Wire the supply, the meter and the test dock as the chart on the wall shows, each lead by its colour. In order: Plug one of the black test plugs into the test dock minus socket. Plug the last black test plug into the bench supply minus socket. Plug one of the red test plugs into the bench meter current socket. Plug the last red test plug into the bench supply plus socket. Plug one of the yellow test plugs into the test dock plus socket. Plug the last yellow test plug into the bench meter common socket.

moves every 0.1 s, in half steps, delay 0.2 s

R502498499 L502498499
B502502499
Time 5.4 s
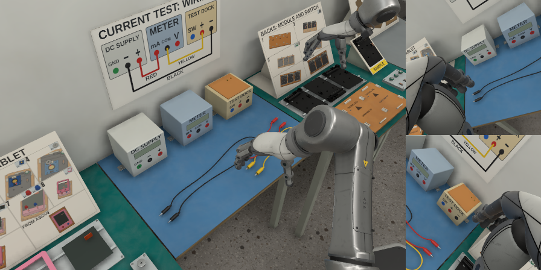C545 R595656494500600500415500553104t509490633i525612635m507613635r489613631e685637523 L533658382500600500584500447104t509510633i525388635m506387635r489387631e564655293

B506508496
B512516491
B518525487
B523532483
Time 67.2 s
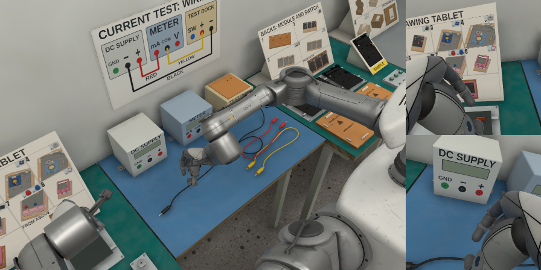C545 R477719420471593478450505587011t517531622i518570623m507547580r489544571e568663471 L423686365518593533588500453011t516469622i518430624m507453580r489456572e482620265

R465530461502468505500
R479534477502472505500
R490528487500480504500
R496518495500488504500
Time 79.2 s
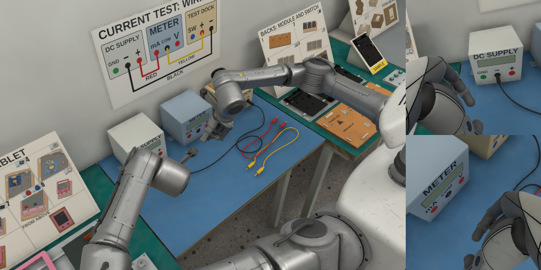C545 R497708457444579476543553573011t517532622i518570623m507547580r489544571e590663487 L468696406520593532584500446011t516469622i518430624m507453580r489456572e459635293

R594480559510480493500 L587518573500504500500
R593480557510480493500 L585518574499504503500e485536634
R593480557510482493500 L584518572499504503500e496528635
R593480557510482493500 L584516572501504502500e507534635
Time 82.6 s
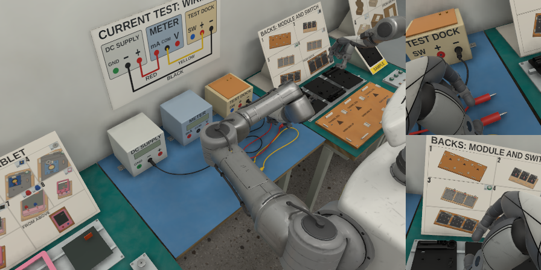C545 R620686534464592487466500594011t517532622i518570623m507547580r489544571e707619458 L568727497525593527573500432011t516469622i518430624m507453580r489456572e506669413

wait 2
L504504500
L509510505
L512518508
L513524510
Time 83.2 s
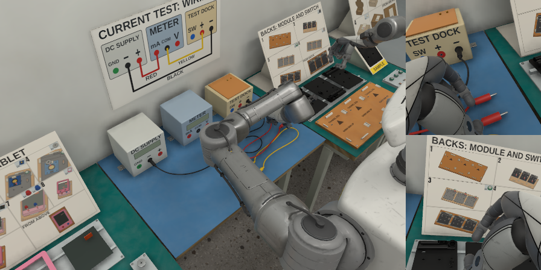C545 R620685534464592487466500594011t517532622i518570623m507547580r489544571e707619458 L568728497525593527573500432011t516469622i518430624m507453580r489456572e506669413

L511524506502500499500e519524503
L504520500t500499500i500501500
L499516498t501495500i501504500
L498510496i501505500
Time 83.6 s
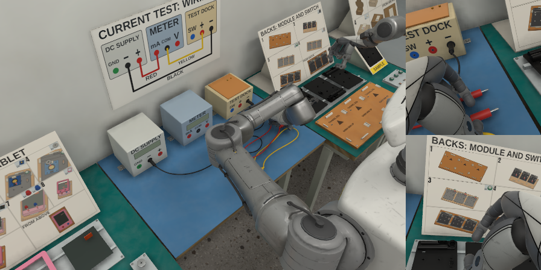C545 R620686534464592487466500594011t517532622i518570623m507547580r489544571e707619458 L571733500525593527573500432011t516469622i518430624m507453580r489456572e510673413

L500504496t501495500i500505500
L499504498t500501500i500505500
Lt500501500i500505500
Li501505500
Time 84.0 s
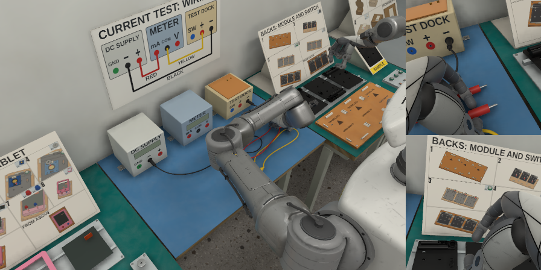C545 R620685534464592487466500594011t517532622i518570623m507547580r489544571e707619458 L571735499526593527573500432006t517466622i519434624m507453580r489456572e510674413

Lt501494499i501504498m500500499r500500499
Lt502484495i503512492m500500497r500500497
Lt503474490i504520486m500500496
Lt503471487i504521485r500500497
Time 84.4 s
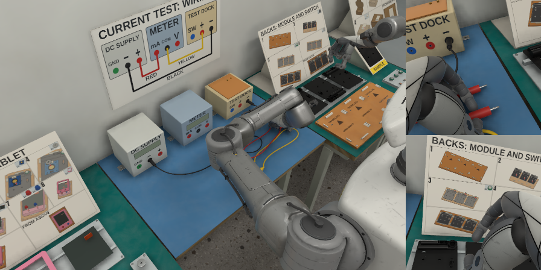C545 R620686534464592487466500594011t517532622i518570623m507547580r489544571e707619458 L571735499526593527573500432004t517467622i519440624m507453580r489456571e510674413

L497498499t503472488i504522485m500500497r500500497
L497494499t503472488m500500497r500500497
L497482499500494500500t503472487i505523484m500500497r500500497
L497470497499488498500t503472486i505524483m500500497r500500497
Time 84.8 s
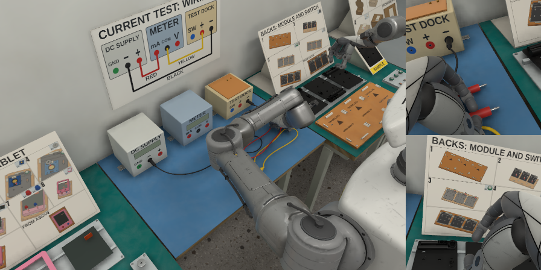C545 R620685534464592487466500594011t517532622i518570623m507547580r489544571e707619458 L571735499526593527573500431000t518463621i520441622m507452576r489456568e510674413

L487456490499480498500t503472486m500500497r500499497
L472446482497472497500t503472486i505525482m500500497r500499497
L453442473496466495500t503472486m500500497r500499497
L437444467495462493500t503472486i505525482m500500497r500499498e472456495
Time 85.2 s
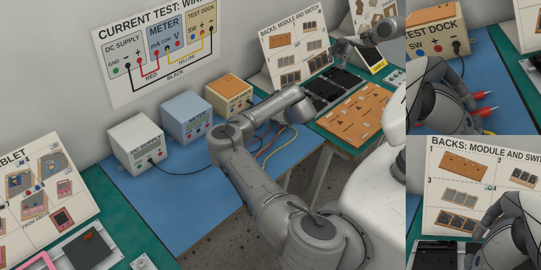C545 R620686534464592487466500594011t517532622i518570623m507547580r489544571e707619458 L569728499524593529580499440000t518462622i520441623m507452572r489456563e509670414

L421456460496460495500t503472486m500499498e462460488
L410470454498460495500t503472486m500499498r500498499e451474478
L401486450498460495500t503472486e444470472
L396498447497460493500t503472486e442478467
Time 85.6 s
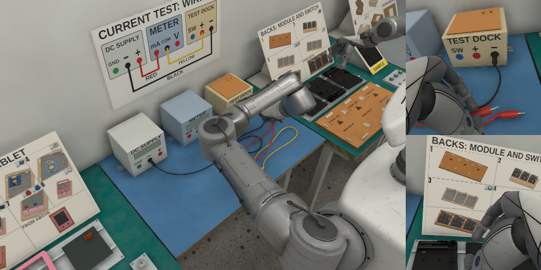C545 R620685534464592487466500594011t517532622i518570623m507547580r489544571e707618458 L555718492519592533593494463000t518462622i520441623m507452568r489454561e500663411

L395502446497460493500t503472486
L394506444497460493500t503472486
L395506446498462495500t503472486
L395506446498462495500t503472486
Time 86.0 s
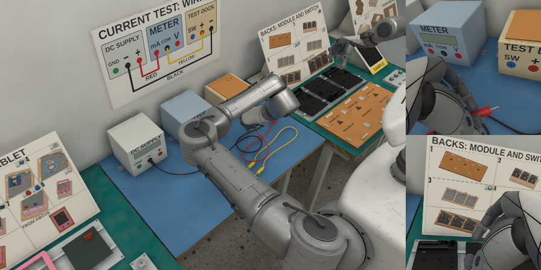C545 R620686534464592487466500594011t517532622i518570623m507547580r489544571e707618458 L534718481515592537599488491000t518461622i520441623m507451567r489453560e487660402

L393506446499460494500t503472486e448488451
L395506446499460494500t503472486e449488448
L399506450499460494500t503472486e457498451
L407510458501460493500t503472486
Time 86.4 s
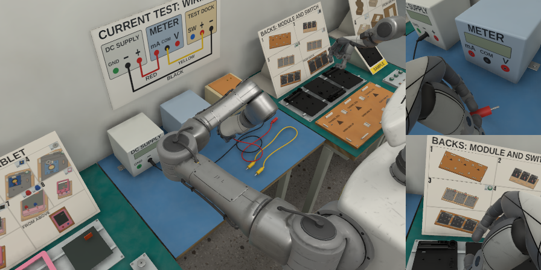C545 R620685534464592487466500594011t517532622i518570623m507547580r489544571e707618458 L512719470508591541597483519000t518461622i520441623m507451567r489453560e475659391

L421514474501460493500t503472485
L438518493502460495500t503472485
L458520510502464495500t503472485
L473518518503468497500t503472486
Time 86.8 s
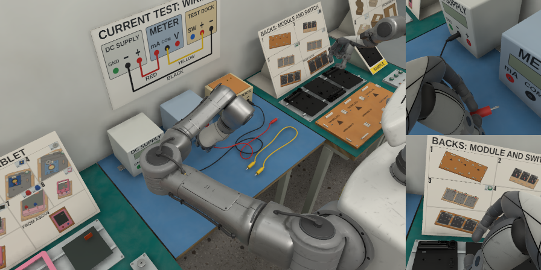C545 R620685534464592487466500594011t517532622i518570623m507547580r489544571e707618458 L494722463501590543587478545000t518461622i520441623m507451567r489453560e470662384

R501498497 L483514516502476499500t503472486
L489510509502486499500t503472485
L495504502502492499500t503472485
Lt503472485
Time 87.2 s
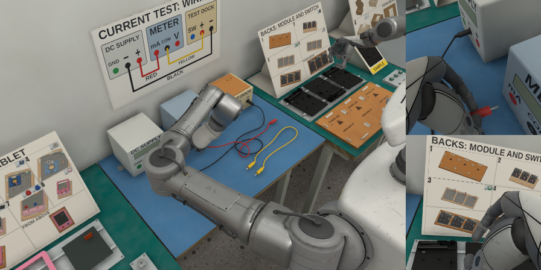C545 R620686534464592487466500594011t517532622i518570623m507547580r489544571e707618458 L488726467495590543576475561000t518461622i520441623m507451567r489453560e472664386

Lt503472485
Lt503472485
Lt503472485
L498498501t503472485
L497496503t503472485
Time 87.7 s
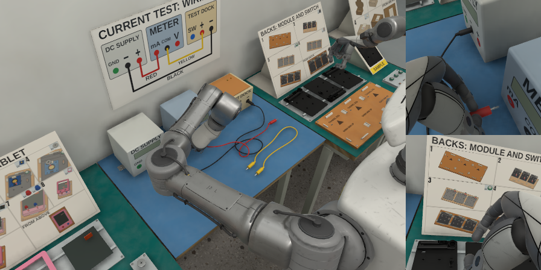C545 R620686534464592487466500594011t517532622i518570623m507547580r489544571e707618458 L488726467493590544573475563000t518461622i520441623m507451567r489453560e473665387

L494496507503500501500t503472485
L491496509503498501500t503472485
L491498509t503472485
L491498509t503472485
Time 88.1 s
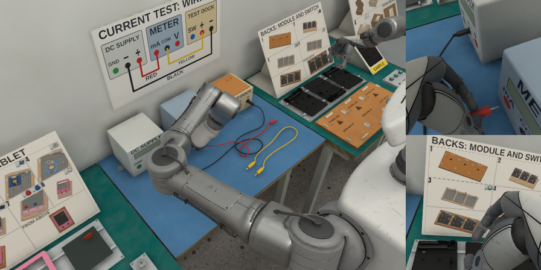C545 R620686534464592487466500594011t517532622i518570623m507547580r489544571e707618458 L487726469493589544573474563000t518461622i520441623m507451567r489453560e473665387

L492498508t503472485
L492496508t503472485
L493496505t503472485
L493498505t503472485
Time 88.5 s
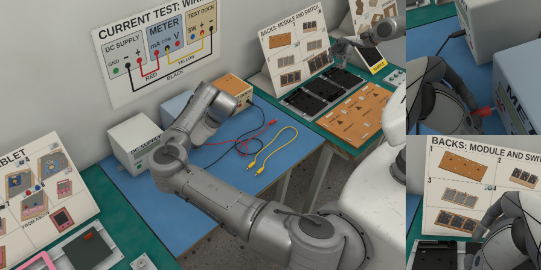C545 R620686534464592487466500594011t517532622i518570623m507547580r489544571e707618458 L485726471493589544573474564000t518461622i520441623m507451567r489453560e474664388

Lt503473486
Lt503472486
Lt503473486
Lt503473486
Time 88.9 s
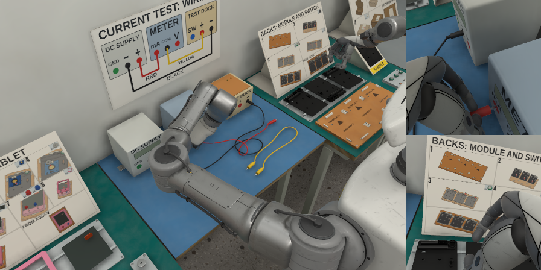C545 R620685534464592487466500594011t517532622i518570623m507547580r489544571e707618458 L484726472493589544573474564000t518461622i519440623m507451567r489453560e474664389

Lt503473485
L495496502t503473486
L492496506t503473486
L491498509t503473486
L490498511t503473486
L488496512t503473486
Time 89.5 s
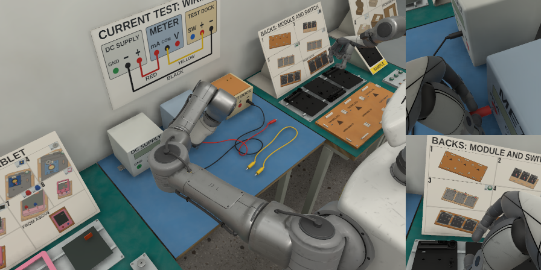C545 R620686534464592487466500594011t517532622i518570623m507547580r489544571e707618458 L483726473493589544573474564000t518461622i519440623m507451567r489453560e474664389

L487496515t503473486
L486496513t503473486
Lt503473486
L492496508t503473486
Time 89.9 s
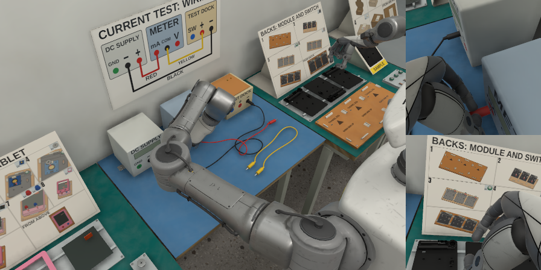C545 R620685534464592487466500594011t517532622i518570623m507547580r489544571e707618458 L482726474493590544573474564000t518461622i519440623m507451567r489453560e475664390

Lt503473486
Lt503473486
L496496502t503473486
L502496495t503473486
